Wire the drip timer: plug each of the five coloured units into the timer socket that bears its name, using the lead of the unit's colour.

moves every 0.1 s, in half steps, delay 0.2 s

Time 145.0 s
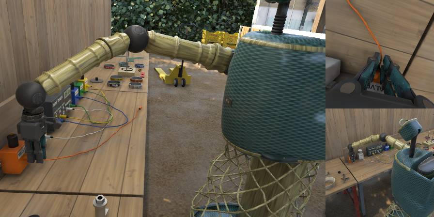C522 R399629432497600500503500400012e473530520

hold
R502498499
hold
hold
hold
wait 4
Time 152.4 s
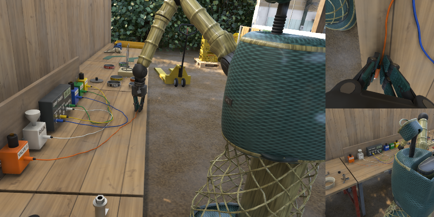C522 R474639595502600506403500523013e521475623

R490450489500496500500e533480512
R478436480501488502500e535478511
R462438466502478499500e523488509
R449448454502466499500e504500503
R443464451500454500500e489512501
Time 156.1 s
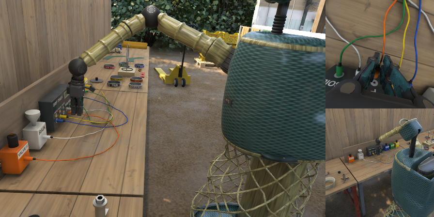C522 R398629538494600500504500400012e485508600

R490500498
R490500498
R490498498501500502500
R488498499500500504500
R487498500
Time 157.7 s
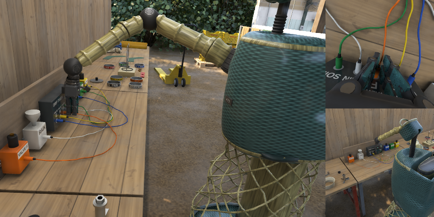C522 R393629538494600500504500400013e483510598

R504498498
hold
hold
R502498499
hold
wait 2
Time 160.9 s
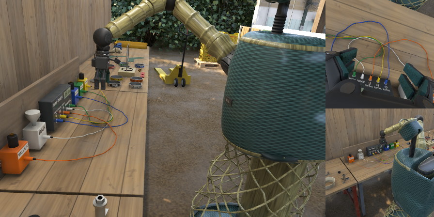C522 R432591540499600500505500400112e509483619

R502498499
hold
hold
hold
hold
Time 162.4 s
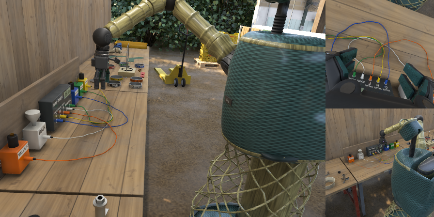C522 R431591540500600500505500400112e509483618

done
